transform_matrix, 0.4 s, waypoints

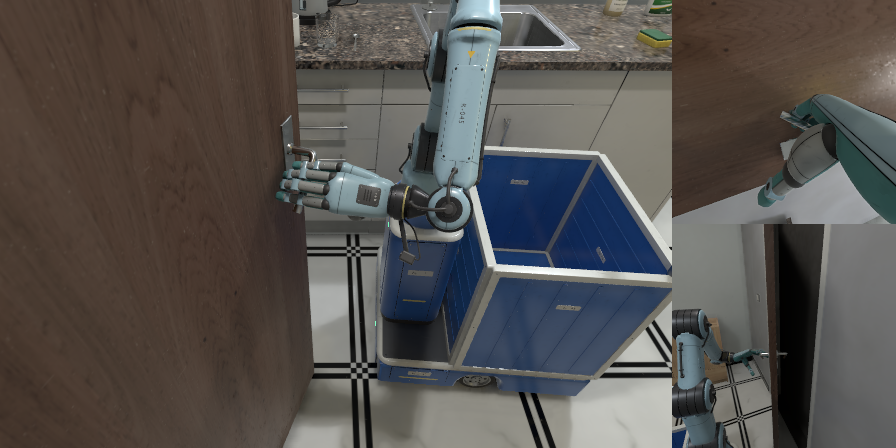R 536 348 930, 64 -57 -51, 76 36 54, 114, tips 18 -13 147, 26 130 146, 5 125 149, -15 125 145, -33 123 122. Camera 449 968 1464, 5 -72 -69, -100 -8 1
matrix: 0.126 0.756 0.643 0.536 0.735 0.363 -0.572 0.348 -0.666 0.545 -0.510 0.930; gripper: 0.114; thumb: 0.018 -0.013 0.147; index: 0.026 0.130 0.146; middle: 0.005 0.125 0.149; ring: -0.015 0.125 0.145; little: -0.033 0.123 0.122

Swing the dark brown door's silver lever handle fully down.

matrix: 0.124 0.759 0.639 0.544 0.735 0.362 -0.573 0.340 -0.667 0.541 -0.513 0.924; gripper: 0.105; index: 0.024 0.109 0.152
